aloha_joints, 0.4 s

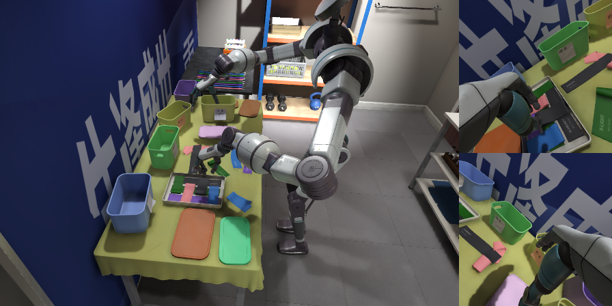R joints 58 50 -55 117 41 -73 43, 649 -158 245, 0 0 -100, 96 27 0, 119, tips 21 -14 152, 30 130 154, 6 130 155. L joints 46 69 -61 123 28 -60 64, 560 308 138, 0 0 -100, -100 -1 0, 18, tips 22 -39 152, 30 -76 154, 6 -79 154. Torso joints 548. Base. Camera 384 1386 1125, 6 -78 -63, -100 -9 2
[0.798, 1.200, -1.060, 2.143, 0.488, -1.043, 1.123, 0.15, 0.022, -0.039, 0.152, 0.030, -0.076, 0.154, 0.006, -0.079, 0.154, 1.015, 0.867, -0.963, 2.048, 0.717, -1.274, 0.746, 1.00, 0.021, -0.014, 0.152, 0.030, 0.130, 0.154, 0.006, 0.130, 0.155, 0.548, 0.000, 0.000, 0.000]

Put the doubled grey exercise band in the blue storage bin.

[0.683, 1.256, -1.074, 2.068, 0.396, -0.876, 1.169, 0.18, 0.021, -0.037, 0.154, 0.030, -0.079, 0.155, 0.006, -0.079, 0.155, 1.015, 0.867, -0.963, 2.048, 0.717, -1.275, 0.745, 1.00, 0.021, -0.014, 0.152, 0.030, 0.130, 0.154, 0.006, 0.130, 0.155, 0.548, 0.000, 0.000, 0.000]
